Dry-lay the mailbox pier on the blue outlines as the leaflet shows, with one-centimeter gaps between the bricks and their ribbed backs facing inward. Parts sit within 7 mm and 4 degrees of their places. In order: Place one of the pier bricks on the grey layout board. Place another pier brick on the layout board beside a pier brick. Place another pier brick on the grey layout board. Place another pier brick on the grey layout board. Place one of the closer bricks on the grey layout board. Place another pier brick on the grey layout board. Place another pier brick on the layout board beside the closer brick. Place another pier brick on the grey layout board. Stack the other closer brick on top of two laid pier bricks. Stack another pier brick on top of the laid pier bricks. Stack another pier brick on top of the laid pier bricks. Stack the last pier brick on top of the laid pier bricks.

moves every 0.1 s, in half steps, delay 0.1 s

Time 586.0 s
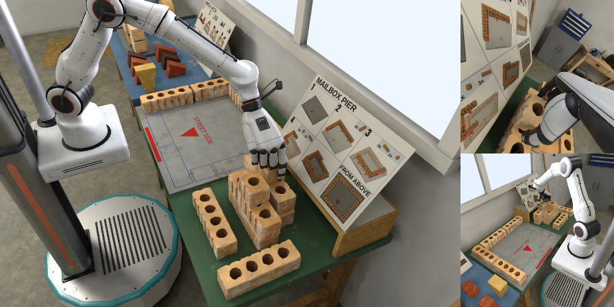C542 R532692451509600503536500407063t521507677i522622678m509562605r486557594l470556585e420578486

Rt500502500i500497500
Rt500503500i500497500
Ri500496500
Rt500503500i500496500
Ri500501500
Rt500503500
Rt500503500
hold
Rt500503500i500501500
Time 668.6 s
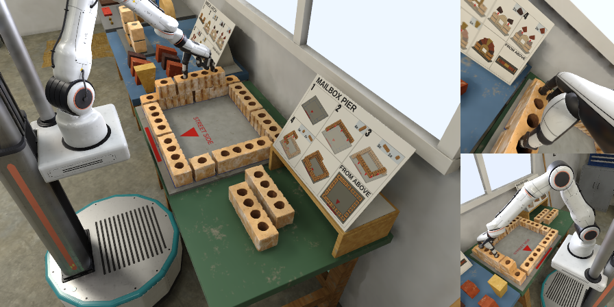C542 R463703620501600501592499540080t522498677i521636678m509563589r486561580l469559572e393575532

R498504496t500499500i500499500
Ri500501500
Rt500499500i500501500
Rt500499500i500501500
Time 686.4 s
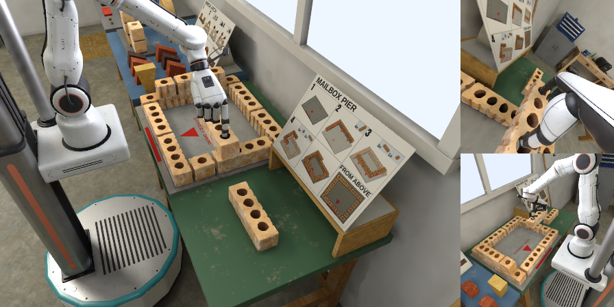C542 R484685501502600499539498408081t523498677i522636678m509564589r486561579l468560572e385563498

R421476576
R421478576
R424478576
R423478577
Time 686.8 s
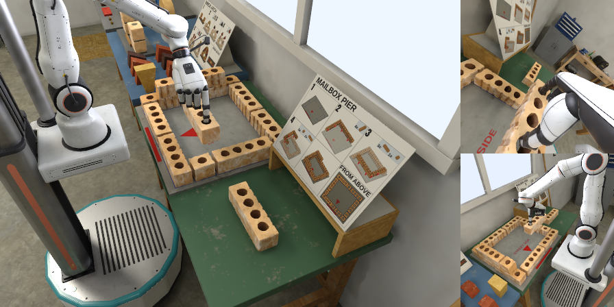C542 R467682518502600499539498408081t523498677i522636678m509564589r486561579l468560572e377562497

R421478576
R423478575
R421476576t499529501
R424478576
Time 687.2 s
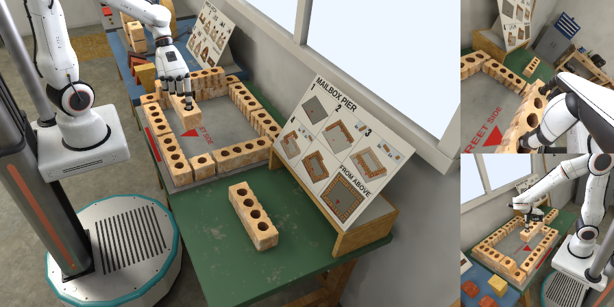C542 R450679535502600499538498408081t523498677i522636678m509564589r486561579l468560572e374561497

R423478577
R424480576
R425482574503500502500
R429484569
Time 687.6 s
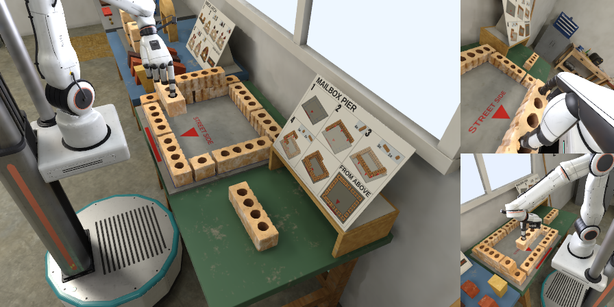C542 R433676552502600499539499408080t521498677i522636678m509564589r486561579l468560572e374562502

R434488563
R439492559
R448498551
R455500544
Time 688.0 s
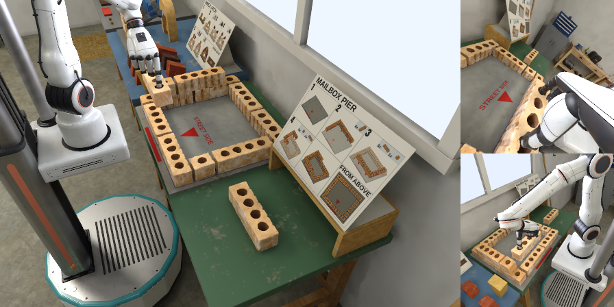C542 R419676566502600500539499408080t521498677i522636678m509564589r486561579l468560572e374563509

R465506534
R471512529t502529501
R483512517
R491510506
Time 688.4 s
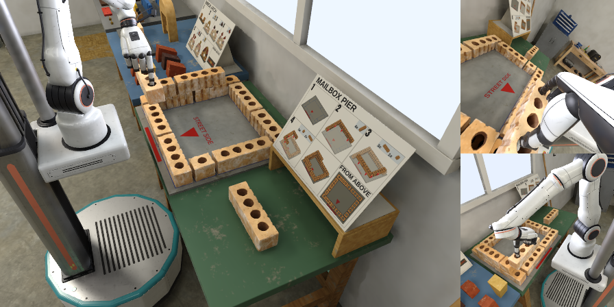C542 R412680574501600500538500408081t522498677i522636678m509564589r486561579l468560572e374565515

R497504500
R498498499
hold
hold
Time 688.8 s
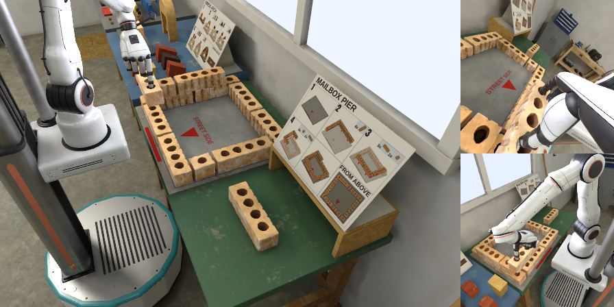C542 R411682575500600500539500408081t523498677i522636678m509564589r486561579l468560572e374565517

hold
hold
hold
R501490496
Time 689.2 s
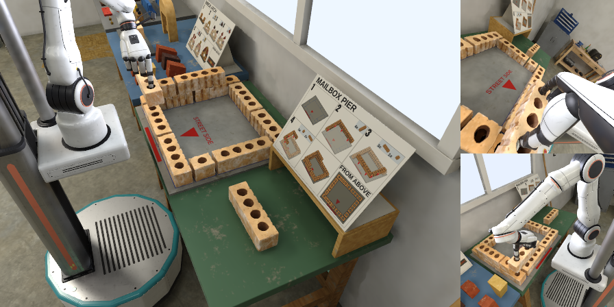C542 R411682575500600501539500408081t523498677i522636678m509564589r486561579l468560572e374565516

R502490494
hold
hold
hold
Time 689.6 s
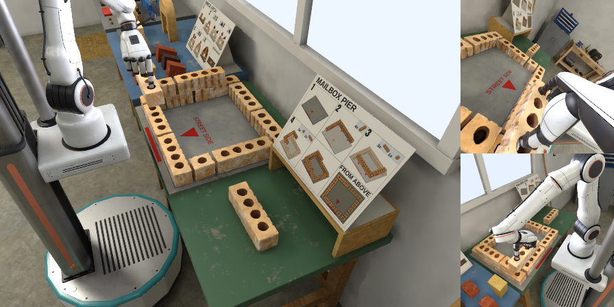C542 R412682574500600501539500408081t523498677i522636678m509564589r486561579l468560572e374565516

R497500498
R497516498500498500500t500529501
R497532498
R498540496
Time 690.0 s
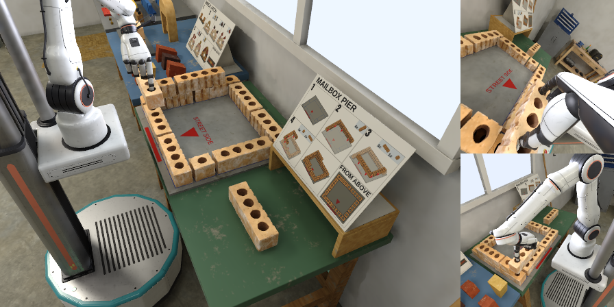C542 R411688575500600500539500408081t522498677i522636678m509564589r486561579l468560572e375566519

R501544496
R500542497
R500538497
R498532496
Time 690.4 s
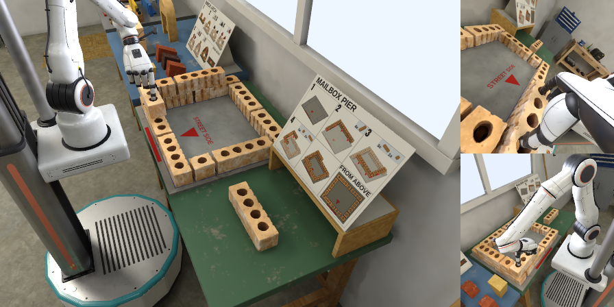C542 R411700574500600500539500408080t522498677i522636678m509564589r486561579l468560572e376569526

R500518497
R500506497
R500498497
R500498497
hold
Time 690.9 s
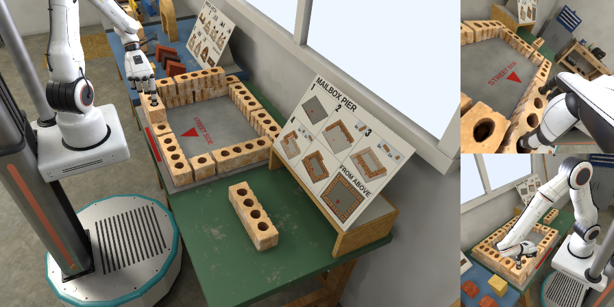C542 R411704574500600500539500408081t522498677i522636678m509564589r486561579l468560572e377570529

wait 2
R500504497t500514501i500486502
Rt499500500i500500501
R498502496t500499500i500501500
Rt500499500i500501500
R500500497t500499500i500501500
Rt500499500
R501494498i500501500
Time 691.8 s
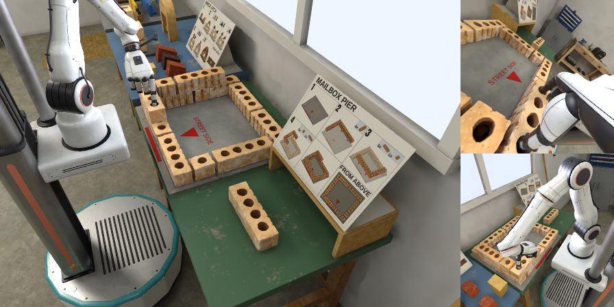C542 R411704574500600500539500408086t522495676i521640678m509564589r486561579l468560572e377570529

R500478497
R501460496t500499500i500499500m500499503r500499502l500499502
R513446482i500499500m500499506r500498505l501498504
R527440463m500499508r500499505l500499504
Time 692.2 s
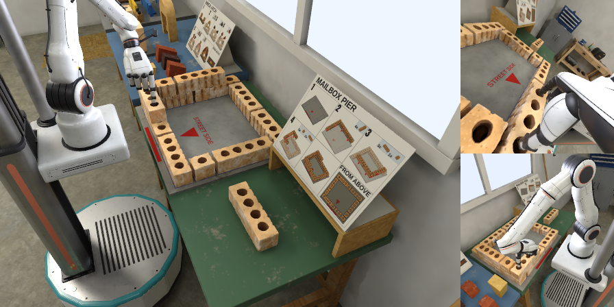C542 R412697573500600501540501408086t522493676i522639678m509563593r486560582l469558574e376567523

R544458440i500501500m500500508r500499504l501498507
R559478419497500500500m500499508r500499503l501499505
R565496411t499499500m499500506r500497506l500500504
R566502410497500500500l500500502
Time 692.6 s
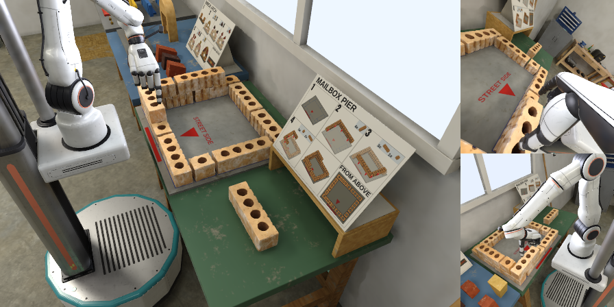C542 R424691557499600501540501408087t522493676i521640678m509562603r486558588l469557581e376563509

R565508409m500500502r500498504l501500502
R566510407497500500500r500500503
R565512411l501499502
R565514411r500501502
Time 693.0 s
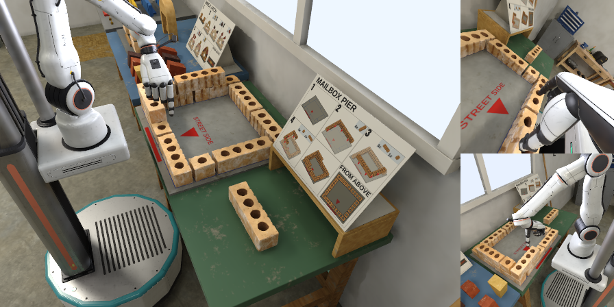C542 R438693538497600501540502408087t521492676i521640678m509562605r486557593l470557583e376562502

R565514409497502498500
R565514409496502499500
R564514413496500499500
R564514413
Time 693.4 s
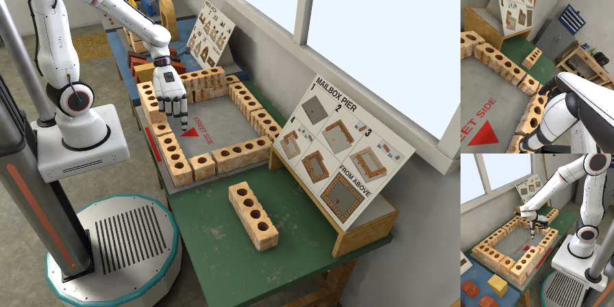C542 R452696519495600500539502408087t521492676i521640678m509562605r486557594l470556584e378562499

R565514411
R564514413497500498500
R564512413496500499500
R564512413
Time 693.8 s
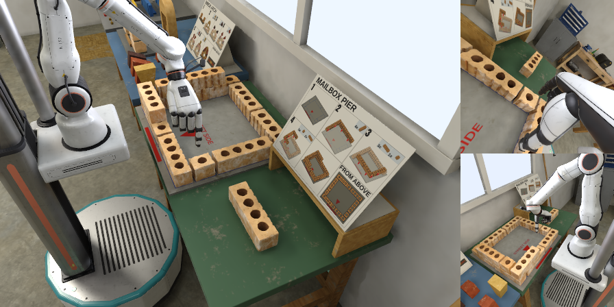C542 R467699499494600500539502408087t521492676i521640678m509562605r486557594l470556584e384563498

R565514411
R565514411495500496500
R565514411496500499500
R565514411
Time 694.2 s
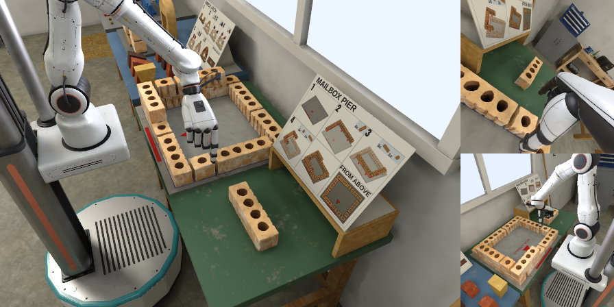C542 R481702480493600499540502408087t521492676i521640678m509562605r486557594l470556584e395565496

R565516411
R564514413
R568514411496500499500
R567514413
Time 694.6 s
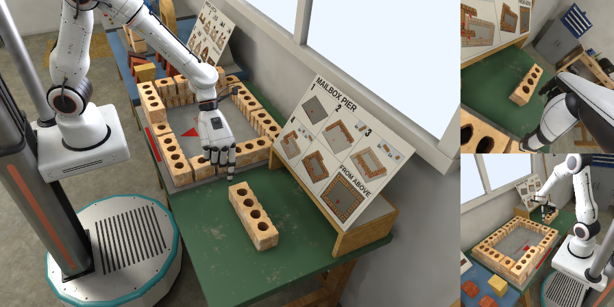C542 R495706460492600498540502408087t521492676i521640678m509562605r486557594l470556584e407570491

R566516414
R564516413497500498500
R558516421496500499500
R552516429
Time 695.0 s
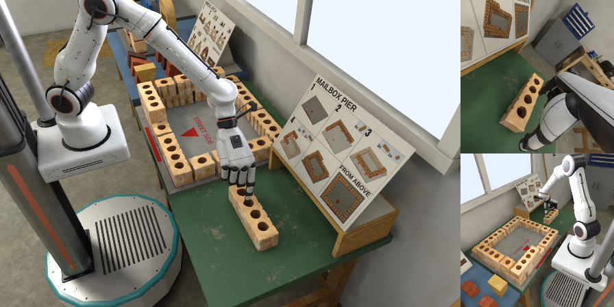C542 R509709442490599498540502408087t521492676i521640678m509562605r486557594l470556584e419577484

R544514440
R536514452
R525514466
R514512481
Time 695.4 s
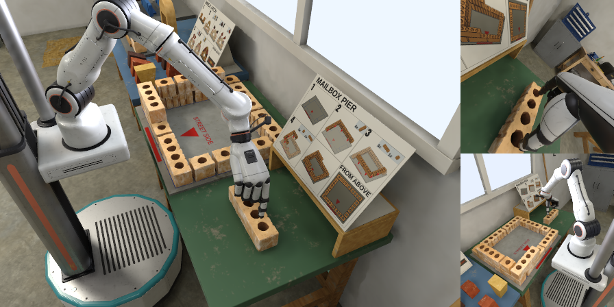C542 R517713431490599497539501408087t521492676i521640678m509562605r486557594l470556584e426583479

R508508489
R505504494
R501500498498500499500
hold
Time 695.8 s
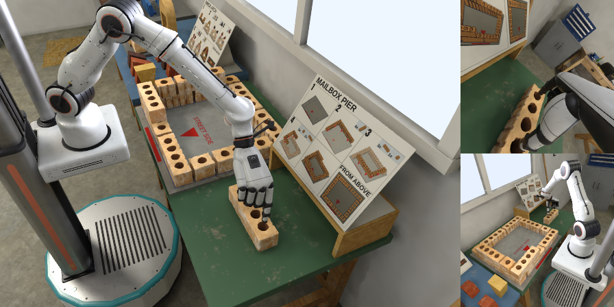C542 R519714429491600496539500408087t521492676i521640678m509562605r486557594l470556584e428585478

hold
hold
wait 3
R496496502
hold
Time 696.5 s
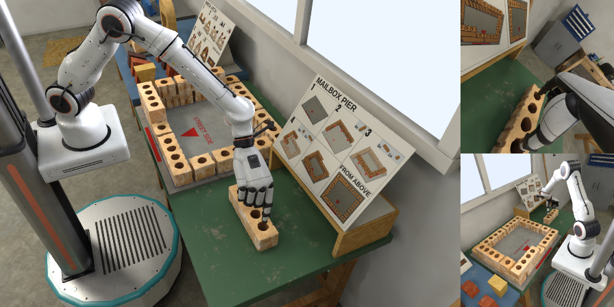C542 R518714429491600496540500408087t521492676i521640678m509562605r486557594l470556584e428585478

hold
hold
R494516501500502500500t500506500i500496500
R492532501
R492534501i500496499
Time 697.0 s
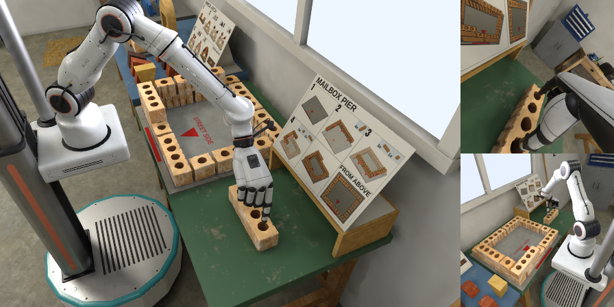C542 R518716429491600496539500408082t521496676i522637678m509562605r486557594l470556584e429586478

R496522502t500504500i500498500r500500499
R497518500t500500501r499500500
R497518500
R497518500t501501500
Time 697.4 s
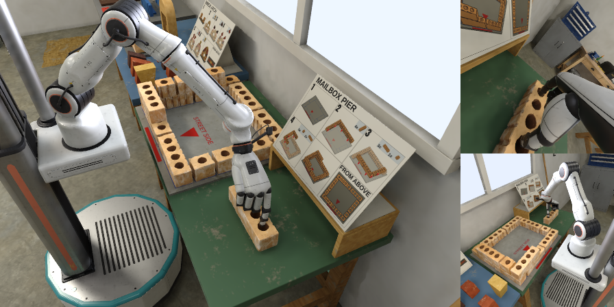C542 R517721429491600496539500408082t521496677i521637678m509562605r486557594l470556584e431588477

R499512502t500505501i500496501
Rt500509501i500491501m500500497r500501497l500500498
Rt500514502i500486502m500499495r500500496l501500496
R497500500r500500496l501501496
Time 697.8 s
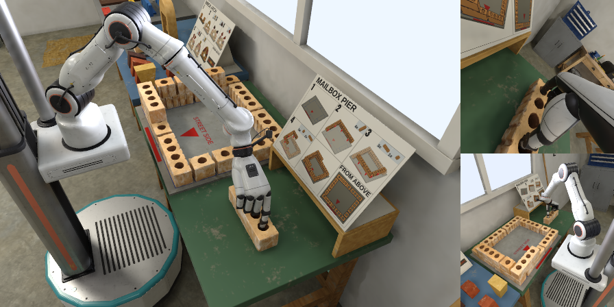C542 R517724430491600496539500408081t521497677i521637678m509562603r486557592l469556583e432589477

Rt501512501i501488502m500500495r500500496l501501496
Rt501514501i501486502m500500495r500501496l501501497
Rt501523501i501476502m500500496r500501496l500501497
Rt501529501i501471502m500500496r500501496l500501497
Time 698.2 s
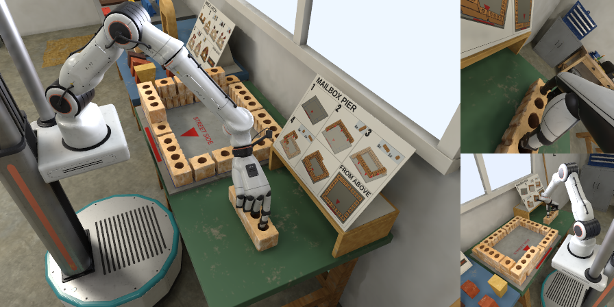C542 R517724430491600496539500408080t521498677i521637678m509561597r486558586l470557578e432589477

Ri501470502m500500496r500501496l500501497
Rt501529501m500501496r500501496l500501497
Rm500501497r500501497l500501497
hold
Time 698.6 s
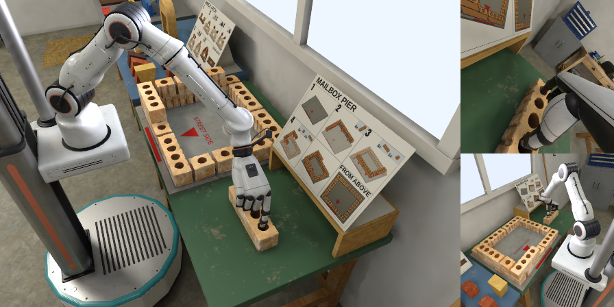C542 R517724430491600496539500408080t521498677i521636678m509562591r486559581l469559574e432589477

Rm500502498r499502498
R497494500
R497488500
R497482500
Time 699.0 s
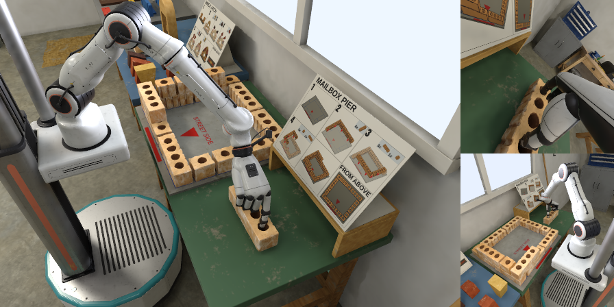C542 R517724430491600496539500408081t522498677i521636678m509564589r485560579l469559572e431589477

R497472500
R500458500
R502444501
R499436504
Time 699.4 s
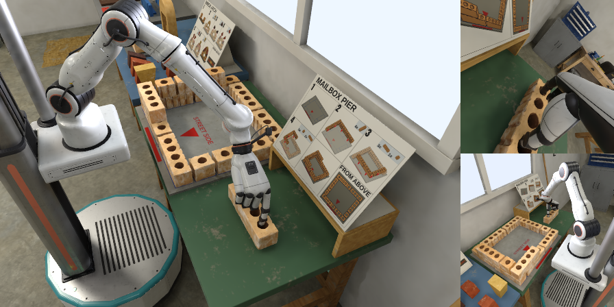C542 R517718430491600496539500408081t522498677i522636678m509564589r485560579l469559572e429586478

R497422510500496500500
R495416516500492500500
R491414526500486500500
R484420543500480500500
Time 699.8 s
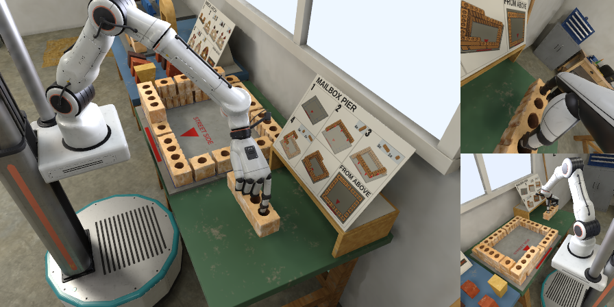C542 R516704433491600495544499410081t522498677i522636678m509564589r485560579l469559572e420578481

R478422556500474500500
R476432569502468501500
R475444574502464501500
R476456579502462501500
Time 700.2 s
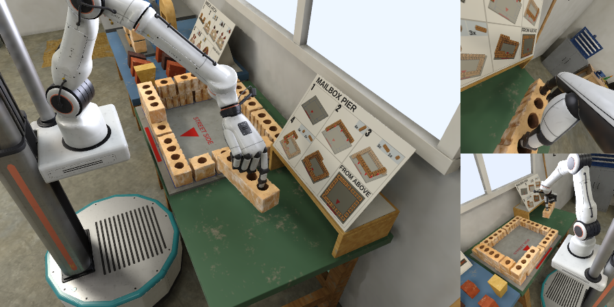C542 R511691447493599493564499423081t522498677i521636678m509564589r485560579l469559572e406569486

R477464578502462501500
R480470577502462501500
R483474577503462500500
R486474577503464500500
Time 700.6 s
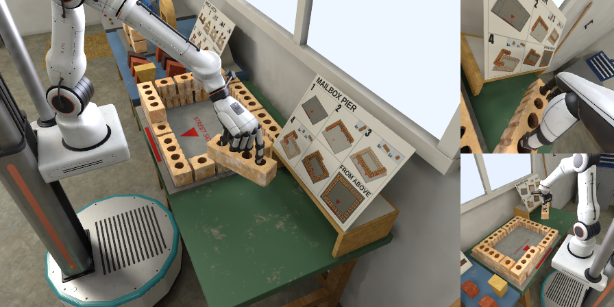C542 R507687464495599490583499445081t522498677i521636678m509564589r485560579l469559572e394565490

R487474578502464501500
R489474579502462501500
R490476577504462501500
R493474577504462501500
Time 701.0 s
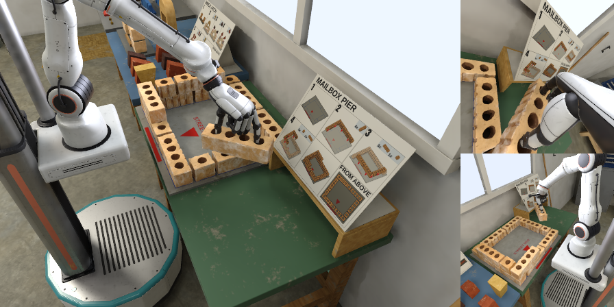C542 R505683481497599489595499470081t522498677i522636678m509564589r485560579l469559572e387563491

R495474578503462500500
R496474576503464500500
R496476576503464500500
R498476573503466500500
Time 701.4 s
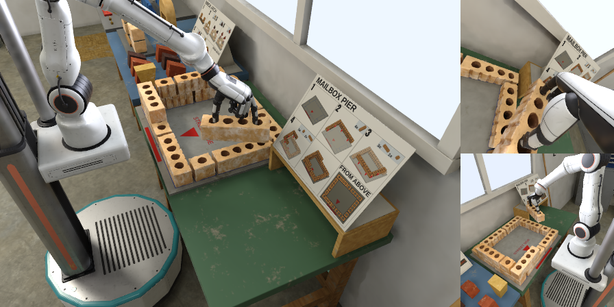C542 R504680497500599488600500498081t522498677i522636678m509564589r485560579l469559572e383562492

R499476572504466501500
R501476570504466501500
R501474566503468500500
R501474566503470500500
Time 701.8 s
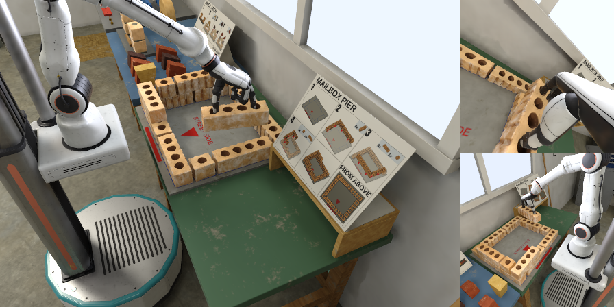C542 R504677512502599488597500523081t522498677i522636678m509564589r485560579l469559572e382562493

R502476568504468501500
R504474572504466501500
R505474574503466500500
R504472575503464500500
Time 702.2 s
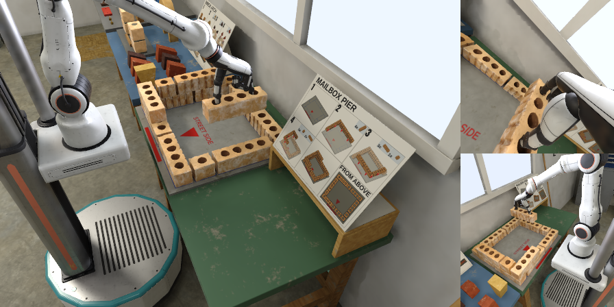C542 R505674528505599489588501547081t522498677i521636678m509564589r485560579l469559572e385563495

R505474578504462501500
R506472576506464499500
R506472579506464499500
R506472579503462500500
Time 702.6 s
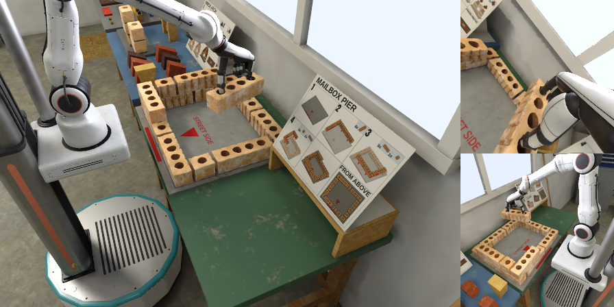C542 R506671545507599491571501570081t522498677i522636678m509564589r485560579l469559572e391564497

R506472579503462500500
R506472576504464501500
R505472578504462501500
R506472576504462501500
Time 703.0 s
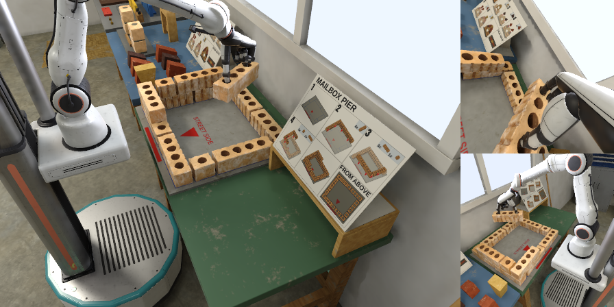C542 R507668562509599493548501588081t522498677i522636678m509564589r485560579l469559572e399567502

R506472576504464501500
R506472576504464501500
R505472578504462501500
R503472577503464500500
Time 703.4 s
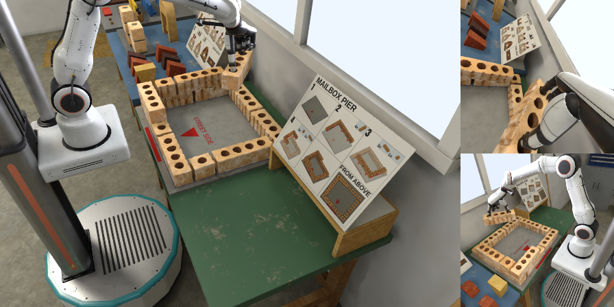C542 R509664579510599497521501598081t522498677i522636678m509564589r485560579l469559572e408572508

R503474577503464500500
R501478576503464502500
R501482576503462502500
R500490574504464501500
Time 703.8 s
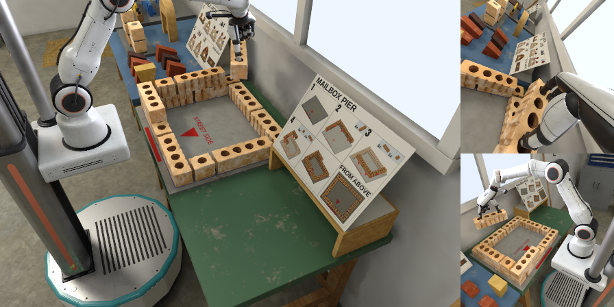C542 R510662596510599500493501600081t522498677i522636678m509564589r485560579l469559572e419582517

R498500570503466500500
R498514560503470500500
R498526553502474501500
R499538542502480501500
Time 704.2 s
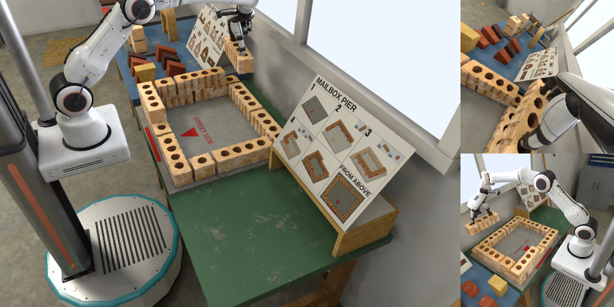C542 R509667610510599502469501595081t522498677i521636678m509564589r485560579l469559572e429595527

R499542529503486500500
R498538513503492500500
R498530506503496500500
R499520502
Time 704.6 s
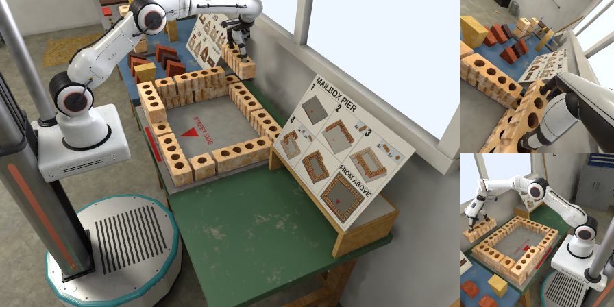C542 R509679615509600503461500592081t522498677i522636678m509564589r485560579l469559572e433603531

R498510499
R498500496
R498494496
hold
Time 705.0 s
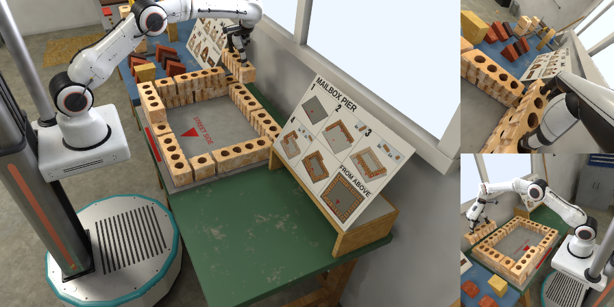C542 R509683616509599504461500592081t522498677i522636678m509564589r485560579l469559572e434604531

hold
hold
hold
hold
R496486495
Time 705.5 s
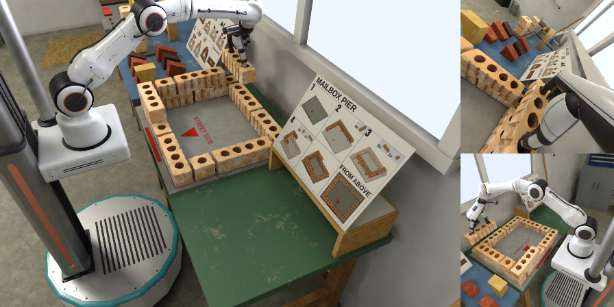C542 R510683616509599504461500592081t522498677i522636678m509564589r485560579l469559572e434604531

R498484493
hold
hold
hold
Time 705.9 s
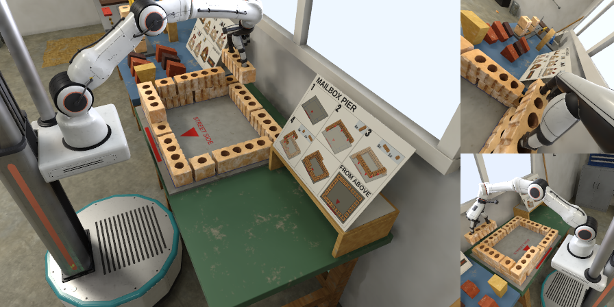C542 R510682615509599504461500592081t522498677i522636678m509564589r485560579l469559572e433603530

R498502499501498498500
R500516500
R500532500
R500538497501500498500
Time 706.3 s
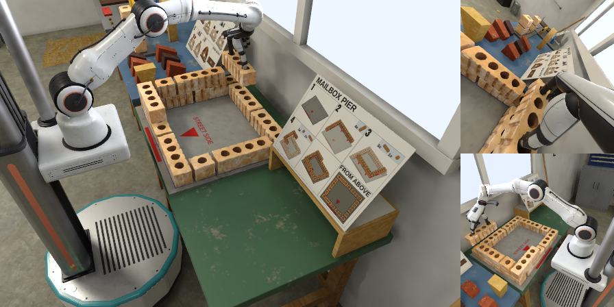C542 R510688616510599504461500592081t522498677i522636678m509564589r485560579l469559572e434605531

R498544496
R498544496
R497540498
R497532498
